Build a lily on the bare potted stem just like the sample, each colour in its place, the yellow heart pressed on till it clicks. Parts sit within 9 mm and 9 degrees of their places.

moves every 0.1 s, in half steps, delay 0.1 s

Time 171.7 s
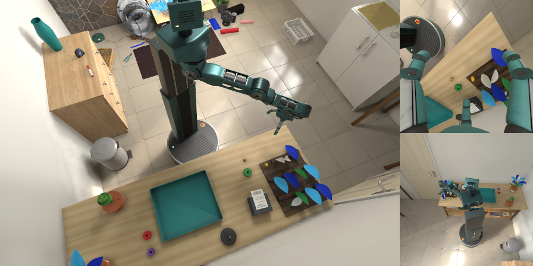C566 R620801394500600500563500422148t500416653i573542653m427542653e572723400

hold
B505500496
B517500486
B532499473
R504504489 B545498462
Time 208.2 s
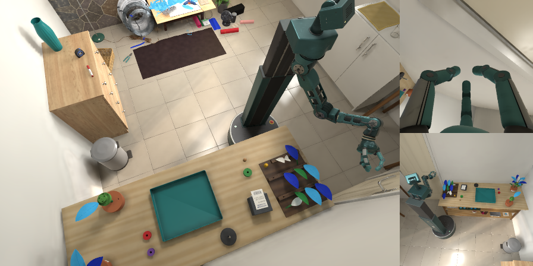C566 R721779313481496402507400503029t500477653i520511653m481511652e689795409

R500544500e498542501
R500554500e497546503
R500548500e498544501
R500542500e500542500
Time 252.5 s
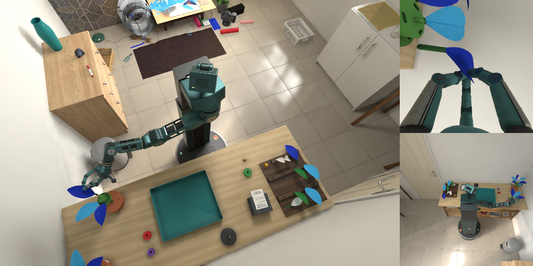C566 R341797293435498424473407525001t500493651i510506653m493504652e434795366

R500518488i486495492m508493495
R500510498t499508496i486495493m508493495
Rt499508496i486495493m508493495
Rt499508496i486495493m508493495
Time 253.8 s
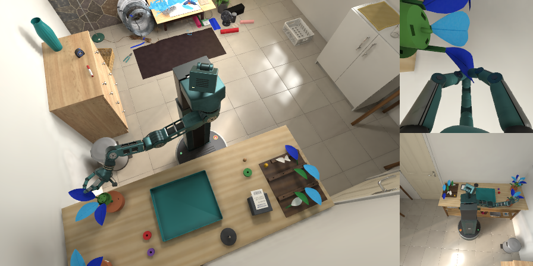C566 R342800291435497424474407526001t500493651i510506653m493504652e435797365

R500510498t499507496i487494493
R502512500t499507496i487494493
R502516502t499507496i487494493
R500518500t499507496i487494493
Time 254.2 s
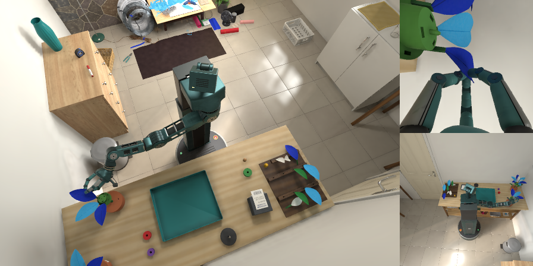C566 R342803291435497424474407526001t500493651i510506653m493504652e435799365

R500516500t499507496i487494493
R500512500t499507496i487494493
R500510500t499507496i487494493
hold
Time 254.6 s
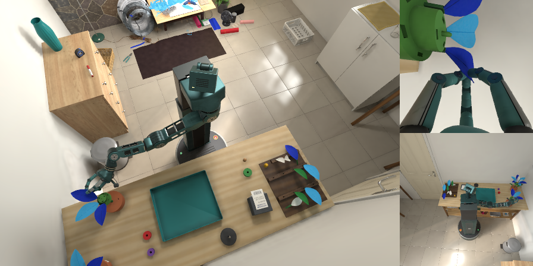C566 R342806291435497424474407526001t500493651i510506653m493504652e435799365

Rt500506497i486494492
Ri486494492
R502500500i486494492
Ri486494492
Ri486494492
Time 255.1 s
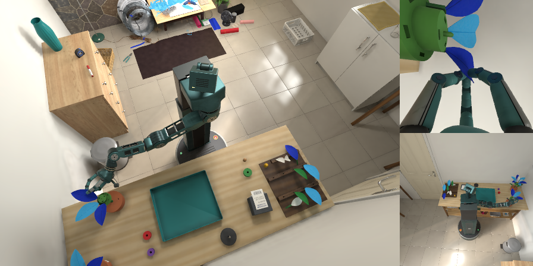C566 R342806291435497424474407526001t500493651i510506653m493504652e435799365

Rt500503498i493497496m505497497
Rt500500499i499500500m501500500
R500500500t500499500i501500500m499500500
Rt500498500i501501500m499501500
Rt500498500i501501499m498501499
Rt500497500i502501499m497502499
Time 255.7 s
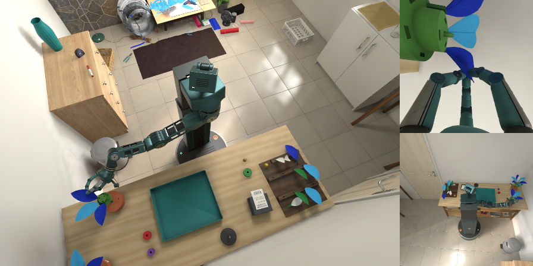C566 R342806291435497424474407526005t500491651i513507653m492505652e435799365

Rt500491501i507504499m490506500
Rt500489501i508505500m489506501
Rt500490501i505503500
hold
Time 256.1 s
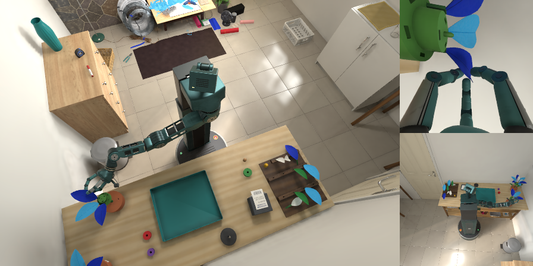C566 R342806291435497424474407526023t500482652i519511652m483510652e435799365

hold
hold
R505500505
R511500514
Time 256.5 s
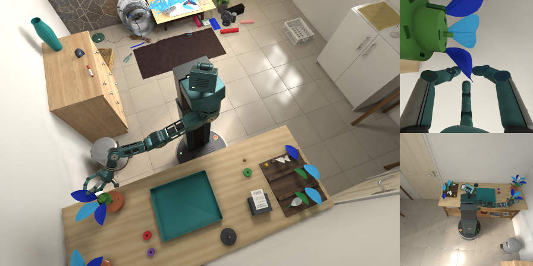C566 R342806291435497424474407526028t500478652i520511652m480511653e436800365

R519502525
R528500532
R544496523499498496500
R567484503501496492500
